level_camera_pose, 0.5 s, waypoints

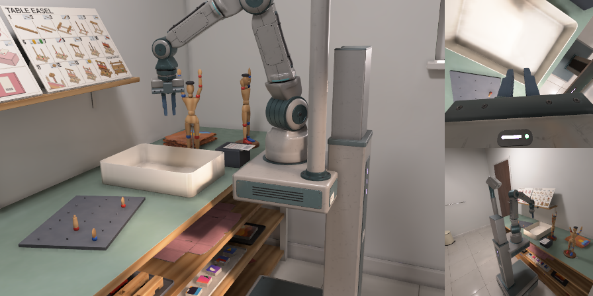R -196 287 1505, 0 99 11, 99 -1 13, 18. Base. Camera 564, -1 27 96, 100 3 0
R451572626500599511599499513018 B500500500

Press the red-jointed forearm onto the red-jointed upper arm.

R427588589499600505597500524018
